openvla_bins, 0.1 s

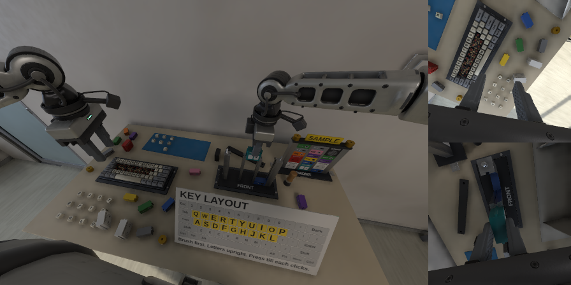R 136 23 471, 0 70 71, -19 70 -69, 21. L -304 20 394, 0 71 71, 10 70 -70, 44. Base. Head 14 45. Camera 553, 0 -71 -71

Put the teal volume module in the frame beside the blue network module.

128 132 132 128 128 128 0 128 128 128 128 128 128 102 128 128 128 128 128
